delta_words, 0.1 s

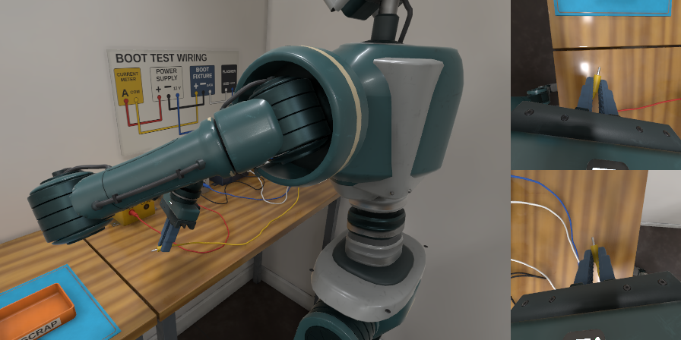R 198 450 1045, 15 91 38, 91 2 -41, 11. L -197 448 596, -35 91 -20, -54 -2 84, 11. Base. Camera 1359, 1 39 92, 100 -4 0

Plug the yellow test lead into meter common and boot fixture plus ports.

R left 42 up 32 away 6 tipaway 2 ccw 15 tipleft 1 close 10 L left 13 up 33 away 39 cw 15 tipleft 2 close 11 B500500500
